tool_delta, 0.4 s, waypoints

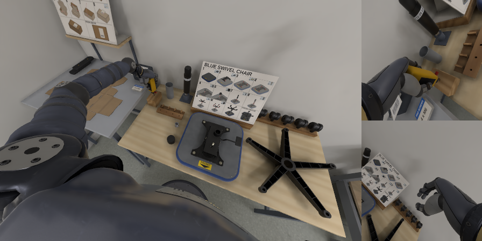R 523 195 222, 1 94 34, 2 -34 94, 17, tips 15 31 124, 23 62 125, 6 63 125, -10 40 66, -21 39 60. L -207 563 660, -15 98 15, -80 -4 -59, 33, tips 27 -24 124, 18 -75 126, 3 -69 125, -13 -64 122, -28 -67 109. Base. Head 21 57. Camera 728, 0 84 55, 100 0 0

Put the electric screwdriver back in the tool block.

R500500500500500500501t500500500i500500500m500500500r500500500l500500500 L500500499500500500498t499501500i500499501m500499500r500499500l500499500 B500500500 E499500
